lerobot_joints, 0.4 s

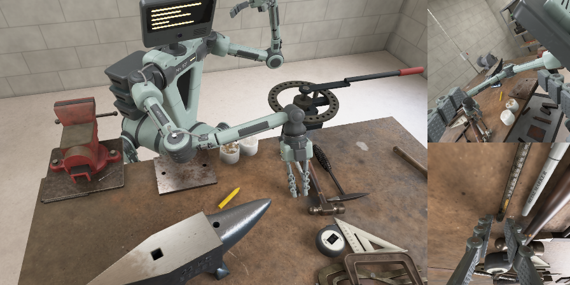R joints 87 33 -72 77 -122 99 90, 723 -252 25, 35 -27 -90, 79 61 12, 22. L joints 64 36 9 125 -58 81 -12, 325 112 375, 6 -100 -7, -94 -4 -34, 116. Torso joints 287. Camera 802 -882 782, -38 61 -69, 85 53 0
{"right_j1.pos": 87.4, "right_j2.pos": 33.3, "right_j3.pos": -72.4, "right_j4.pos": 76.6, "right_j5.pos": -122.0, "right_j6.pos": 99.3, "right_j7.pos": 90.4, "right_grip.pos": 19, "left_j1.pos": 63.8, "left_j2.pos": 36.0, "left_j3.pos": 9.3, "left_j4.pos": 125.2, "left_j5.pos": -58.2, "left_j6.pos": 81.0, "left_j7.pos": -11.5, "left_grip.pos": 100, "t1.pos": 287.1}

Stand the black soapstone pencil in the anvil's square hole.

{"right_j1.pos": 87.6, "right_j2.pos": 32.4, "right_j3.pos": -72.6, "right_j4.pos": 78.7, "right_j5.pos": -121.5, "right_j6.pos": 101.7, "right_j7.pos": 92.7, "right_grip.pos": 19, "left_j1.pos": 63.8, "left_j2.pos": 36.1, "left_j3.pos": 9.4, "left_j4.pos": 125.2, "left_j5.pos": -58.2, "left_j6.pos": 81.0, "left_j7.pos": -11.5, "left_grip.pos": 100, "t1.pos": 287.1}
